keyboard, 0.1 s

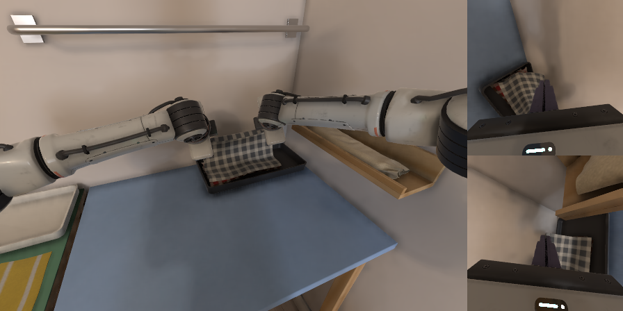R 117 291 637, 12 54 83, 22 81 -55, 3. L -85 290 554, -1 57 82, -22 -80 55, 2. Base. Head 0 32. Camera 426, 0 53 85, 100 0 0

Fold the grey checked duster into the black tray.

R> a1 f5 w3 x1 L> a1 f4 w2 x2
